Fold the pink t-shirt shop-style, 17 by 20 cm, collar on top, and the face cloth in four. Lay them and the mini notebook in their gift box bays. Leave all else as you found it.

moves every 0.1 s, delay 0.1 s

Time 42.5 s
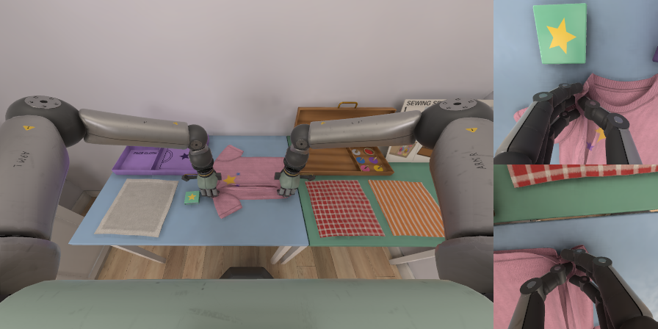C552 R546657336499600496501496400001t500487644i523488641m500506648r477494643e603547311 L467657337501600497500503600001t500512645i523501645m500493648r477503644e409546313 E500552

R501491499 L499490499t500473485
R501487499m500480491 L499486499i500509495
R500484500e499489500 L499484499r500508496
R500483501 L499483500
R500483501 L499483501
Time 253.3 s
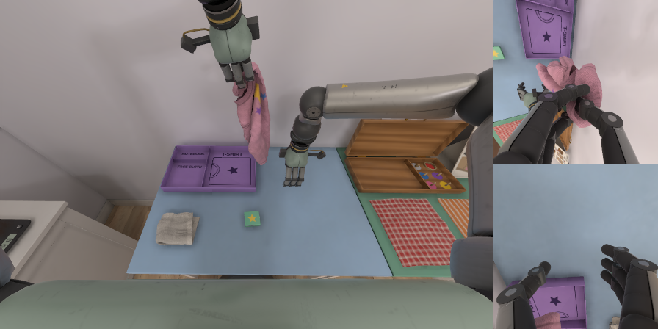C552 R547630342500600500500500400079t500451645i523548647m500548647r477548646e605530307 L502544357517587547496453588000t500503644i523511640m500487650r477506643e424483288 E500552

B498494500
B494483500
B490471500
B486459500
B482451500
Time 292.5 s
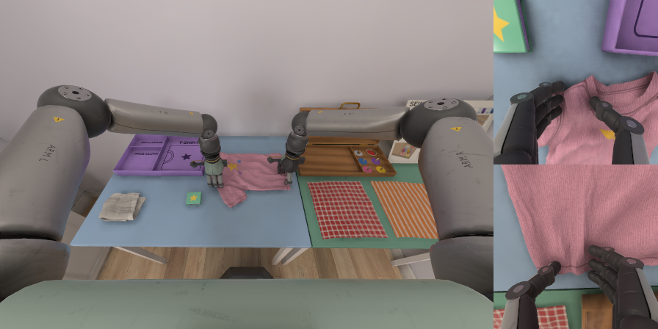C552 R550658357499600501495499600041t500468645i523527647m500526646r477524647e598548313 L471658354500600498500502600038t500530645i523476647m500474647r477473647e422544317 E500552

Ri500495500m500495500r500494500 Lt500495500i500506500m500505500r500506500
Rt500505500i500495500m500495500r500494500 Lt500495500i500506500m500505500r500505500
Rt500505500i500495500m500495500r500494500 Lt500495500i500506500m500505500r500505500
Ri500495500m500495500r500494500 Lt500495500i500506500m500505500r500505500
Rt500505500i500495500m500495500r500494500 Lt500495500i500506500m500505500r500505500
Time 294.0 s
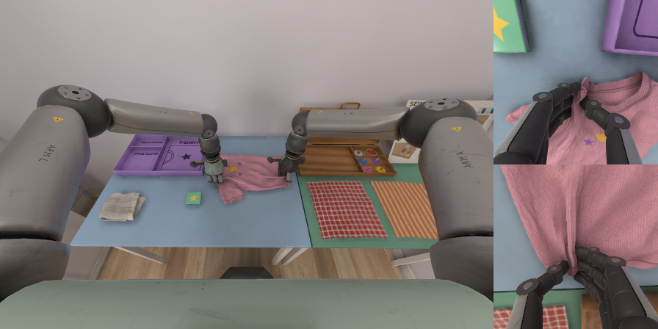C552 R550658357499600502495498600009t500482645i523507647m500509647r477501647e598548313 L471658354500600499500501600004t500513646i523499647m500492648r477493647e422544317 E500552

Rt500505500i500494500m500494500 Lt500499499m500503499r500506500
Rt500505500m500494500 Lt500496499m500504499r500501500
Rt500505498i500496498m500496498r500497499 Lt500486494i500506497m500508496r500504497
Rt500516493i500491495m500490495r500492496 Lt500477489i500510495m500513494r500508495
Rt500525487i500486493m500485492r500488494 Lt500471484i500513493m500516492r500512493
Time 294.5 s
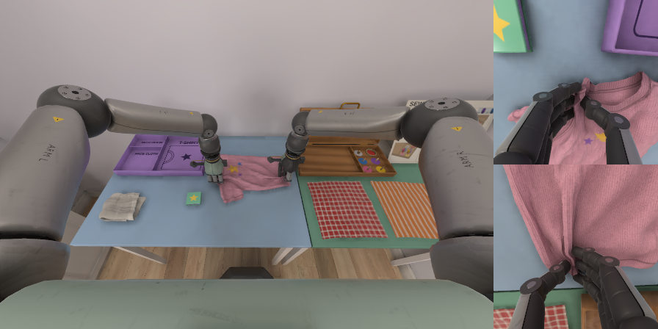C552 R550657358499600502495498600005t500485646i523502647m500507648r477499646e598548313 L471658354500600499500501600002t500513646i523501646m500493648r477498646e422544317 E500552

Rt500527485i500486493m500483492r500488493 Lm500517492
Rt500525486 Lt500474485
Rr500497498
Ri500494496
Li500501500
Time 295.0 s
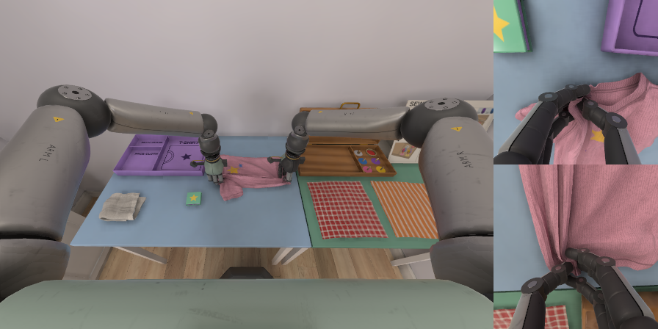C552 R550658357499600502495498600002t500488644i523493643m500508647r477487640e598548313 L471658354500600498500502600001t500508644i523512641m500490648r477502644e422544317 E500552

Ri500495497
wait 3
Rt500523487
R500499499 L499498499
R500492500 L499491500
R500482501m500481492 L499481502501500500500r500506497
R500472501499499500500e497483500 L498472502t500478487
R500465500 L497466502501500500500
R500461500 L498462500501500500500
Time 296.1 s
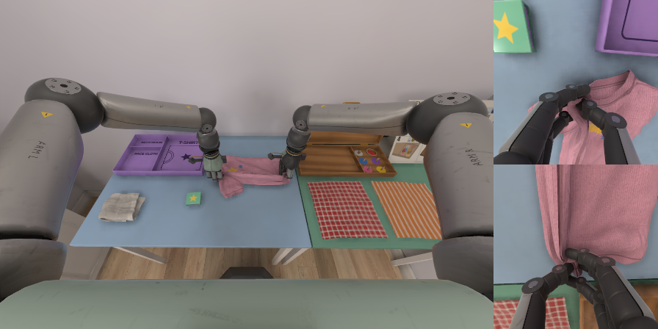C552 R550649358499600501494499600002t500490644i523494643m500509648r477487640e599541312 L470649354500600499500501600001t500507644i523512641m500489649r477502644e419537316 E500552

R500459498500499499500 L499459499501500500500
R500458495 L499459497502500500500
R500458492501500500500e504477494 L499459495
R499458489501500500500e506475492 L499458493501500500500e495475491
R500459487501499500500e504470490 L500458492501499500500e496475491
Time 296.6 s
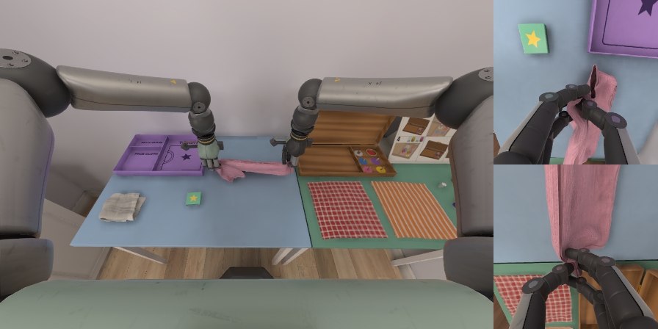C552 R550627356500600502494498600002t500490643i523494643m500510648r477487640e603529308 L470628354500600502501498600001t500507644i523512641m500489649r477502644e415524311 E500552

R500459487501499500500e503469489 L500459491501499500500e495477491
R500459486e503471488 L499460490501500500500e495479490
R500461485501500500500e502470487 L499462489501500500500e497475487
R500462485e502472486 L499462487501500500500e500470485
R500461483501500500500e501472485 L500461485e499472484
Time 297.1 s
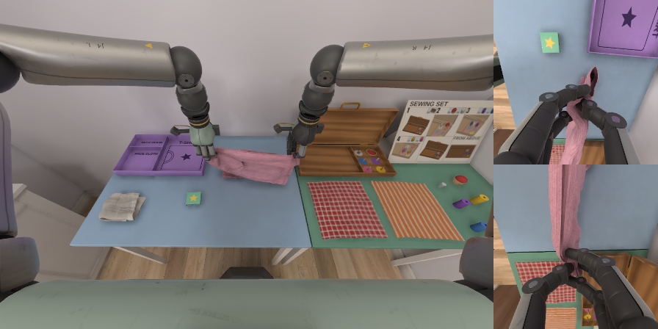C552 R550606349500600505493495600002t500490643i523494643m500510648r477487640e606512300 L470606349500600504500496600001t500507644i523512641m500489649r477502644e412510304 E500552

R500461482e501472483 L500461482501500500500e499471482
R499462481e502474482 L499463480e498472480
R499464480501500500500e501473480 L499464479501500500500e498474480
R500468480e501476480 L499468479e499475479
R500472482e501483484 L499472481e500479481
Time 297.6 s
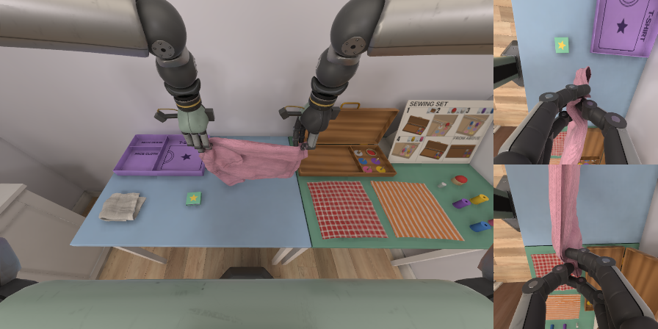C552 R550586340500600507493493600002t500490643i523494643m500510648r477487640e608498289 L470586340500600506500494600001t500507644i523512641m500489649r477502644e409495293 E500552

R500478485500500500500e501488488 L500478484500500500500
R500484490e499489490 L500485489
L500493495
L499498498
hold
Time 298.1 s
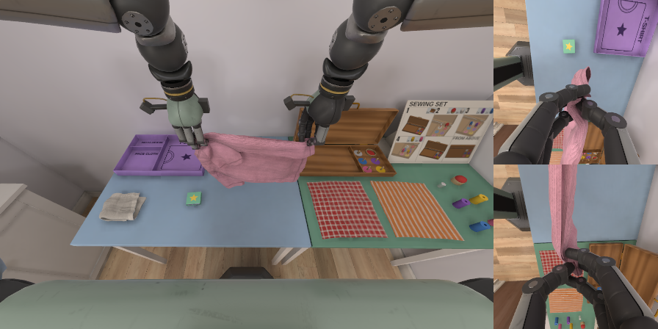C552 R550578335500600507494493600002t500490643i523494643m500510648r477487640e608493285 L470578334501600507500493600001t500507644i523512641m500489649r477502644e408491289 E500552

R500499499
L500499499501500500500
hold
R500499498
R500499498
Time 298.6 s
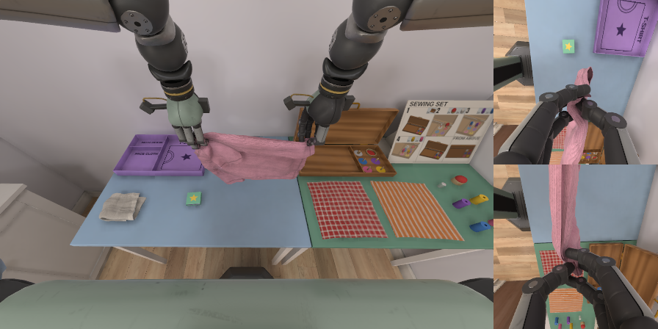C552 R550578335500600507494493600002t500490643i523494643m500510648r477487640e608493284 L470578334500600507500493600001t500507644i523512641m500489649r477502644e408491288 E500552

hold
hold
hold
hold
hold
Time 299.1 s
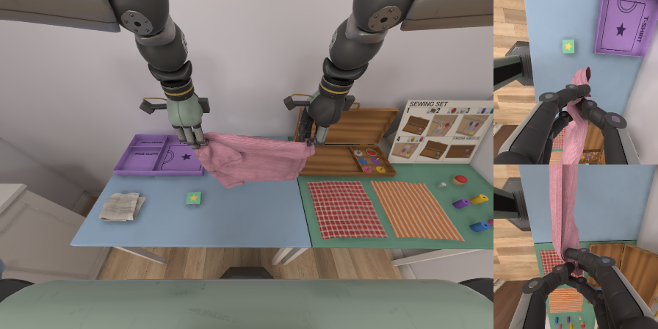C552 R550578334500600507494493600002t500490643i523494643m500510648r477487640e608493284 L470578334500600507500493600001t500507644i523512641m500489649r477502644e408491288 E500552

hold
hold
hold
hold
hold
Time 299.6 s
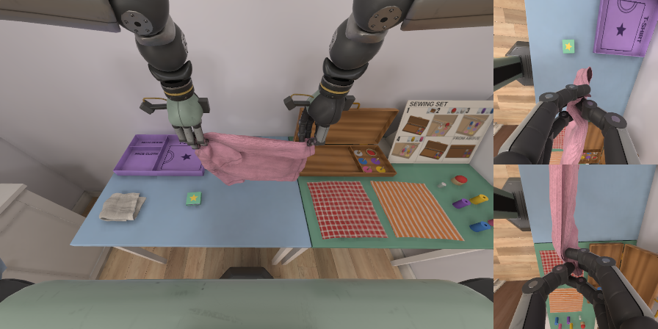C552 R550577334500600507494493600002t500490643i523494643m500510648r477487640e608493284 L470578334500600507500493600001t500507644i523512641m500489649r477502644e408491288 E500552

hold
hold
R500505499 L499505498
R500512499 L499512498
R500518499 L500518499
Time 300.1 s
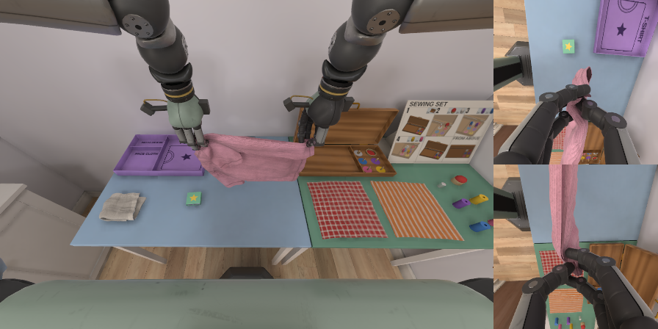C552 R550580335500600507494493600002t500490643i523494643m500510648r477487640e609494285 L470580334500600507501493600001t500507644i523512641m500489649r477502644e408492289 E500552

R500520500 L500520502
R500519508502500500500 L500519508501500500500
R500518516503499500500 L500518516502500500500
R500518522e491507513 L500517522503500500500
R500517525502500500500 L499517525503500500500m500521491
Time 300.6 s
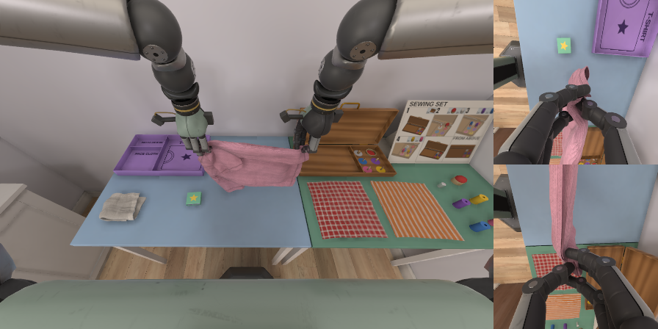C552 R549591341500600509493491599002t500490643i523494643m500510648r477487640e607499291 L470591341500600509500491600001t500507644i523512641m500489649r477502644e410497295 E500552

R500517524 L499517525
R500517522502500500500 L500517523502499500500
R501517522503500500500t500521488 L500517521e510509512
R501517522e494519516 L500517521502500500500
R500517522502500500500e493521517 L500517522502500500500
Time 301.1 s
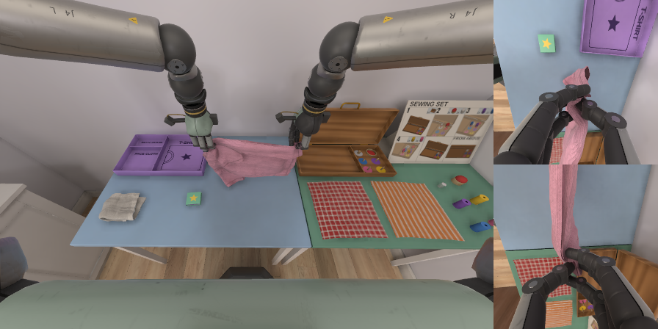C552 R550600354500599512493488599002t500490643i523494643m500510649r477487640e603506298 L470601354500599512500488599001t500507644i523512641m500489649r477502644e415502302 E500552

R500517522 L500517523502500500500
R500516523502500500500 L499515523502500500500
R500516523e490517514 L500515522502500500500
R501515523e491521515 L500515523502500499500
R501515523502500500500 L500515524502500499500
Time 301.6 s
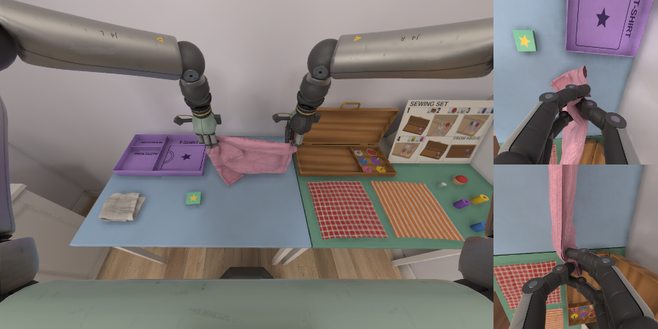C552 R550610367500599514493486599002t500490643i523494643m500510649r477487640e599515305 L470610367500599514500486599000t500507644i523512641m500489649r477502644e421509308 E500552

R500515524 L499515524502500500500e510521513
R500514523 L500514523502500500500e510523513
R499513521501500500500 L500513522502500500500
R500511519502500500500 L499511520
R501508516 L500508516
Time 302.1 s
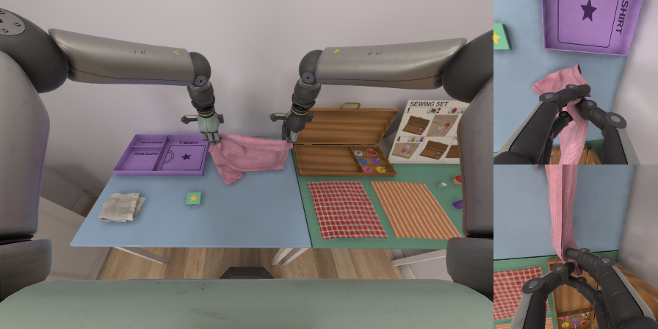C552 R550617379500599516493484598002t500490643i523494643m500510649r477487640e593520310 L470618378500599516500484599000t500507644i523512641m500489649r477502644e425517312 E500552

R501505511 L500505511501500500500
R500502505 L500502505
hold
hold
hold
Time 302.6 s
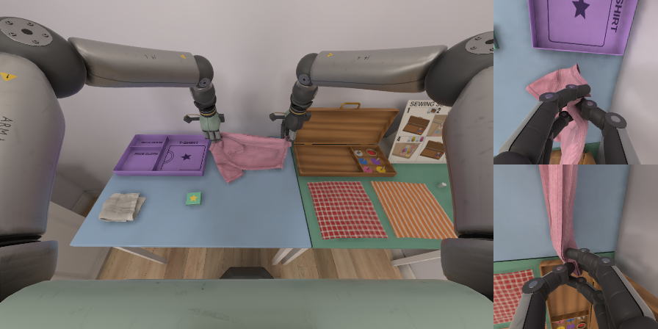C552 R550619383500599517493483598002t500490643i523494643m500510649r477487640e590523312 L470620383500599517500483599000t500507644i523512641m500489649r477502644e428520314 E500552

R500499499
hold
hold
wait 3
R500502495502500500500 L499502496502500500500
R500506491503500500500 L499506492503500500500
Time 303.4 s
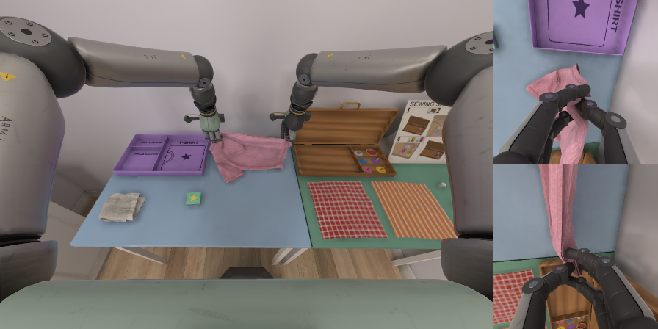C552 R550620383500598517493483598002t500490643i523494643m500510649r477487640e591523312 L470620383500598517500483598000t500507644i523512641m500489649r477502644e427520314 E500552

R500509487504500500500 L500509487505500500500
R500512485506500500500 L500511485506500500500
R500514483507500500500 L499514483506500500500
R501515482507500500500 L499516482507500500500
R500516481507500500500e517516496 L499517480508500500500e486512499
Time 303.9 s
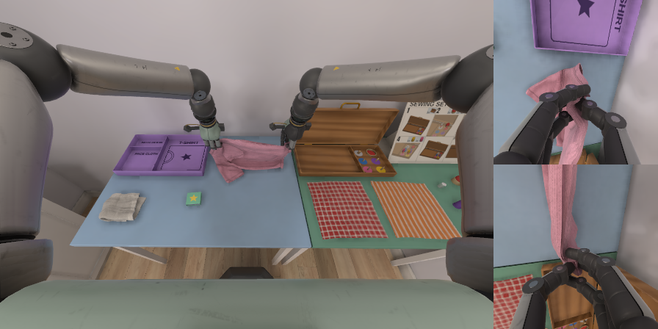C552 R550626376500596527493473596002t500491643i523494643m500510649r477487640e600526309 L470626376500596527501473596000t500507644i523512641m500489649r477502644e420522313 E500552

R500516481507500499500e518522496 L500516481508499499500e483517499
R501516481507500499500e518523496 L500516481507500499500e486516499
R501516481508500500500 L499515481507500500500e492512500
R500516481508500500500 L499516480507500500500
R500516480507500500500 L500516481508500500500
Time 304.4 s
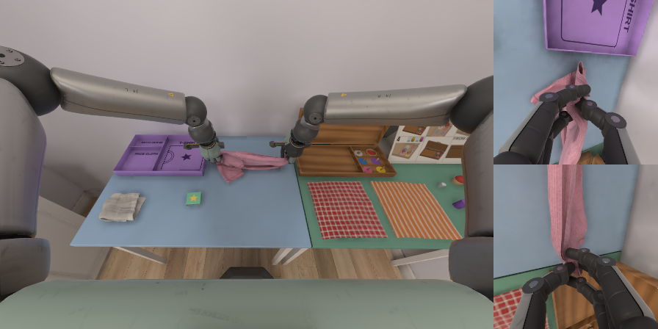C552 R550635367500591541493459591002t500491643i523494643m500510649r477487640e609536306 L470635367500592540500460592000t500507644i523512641m500489649r477502644e413529312 E500552

R500515481507500500500 L500516481508500500500
R501516480507500500500e510519496 L499516480507500500500e494518501
R500515480508499500500e511524494 L499515480507500500500e490524500
R500514480507499500500e510521494 L500514480508500500500
R500514480507500500500 L500514480507500500500
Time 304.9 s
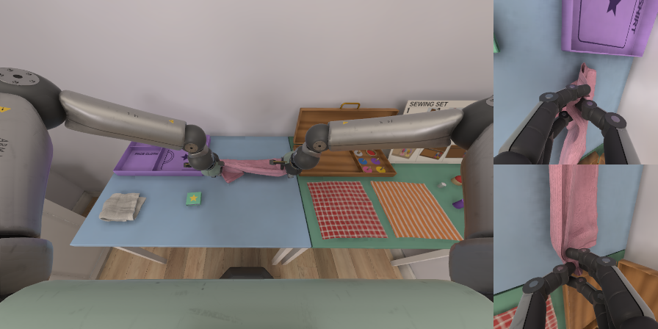C552 R550644357500585553493447585002t500492643i523495643m500511649r477487640e614545303 L470644357500585552500448585000t500507643i523512640m500489649r477502644e410538312 E500552

R500514479507500500500e507521495 L500514480507500500500e496522501
R500514479506500500500e509525492 L500514479506500500500e494528499
R500514479506500500500m500478490e508522492 L500514479506500500500
R501512480506500499500e509523491 L500512481506500499500
R500510482506500499500e510522490 L500510482506500499500
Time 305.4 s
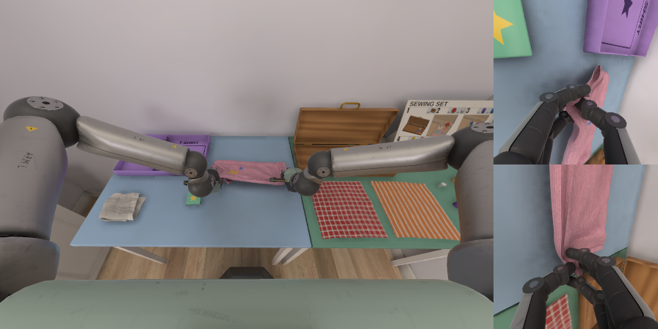C552 R550651347500578562493438578002t500492643i523495643m500511649r477487640e619557300 L470652346500578562500438578000t500506643i523512640m500489649r477502644e409549313 E500552

R500508486504500500500e507514492 L500508485505500500500
R500505490503500500500 L500505489503500500500
R500503494 L499503494
L499500498501499500500
hold
